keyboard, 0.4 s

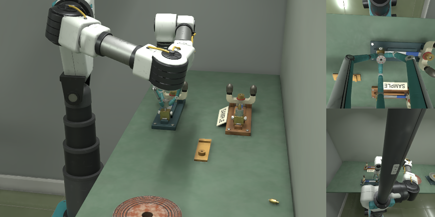R 4 704 1673, -1 100 1, 62 0 79, 21, tips 0 -16 198, 15 9 199, -15 9 199. Base. Camera 795, 0 40 92, 100 1 0

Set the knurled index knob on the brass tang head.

> d1 f8 x15
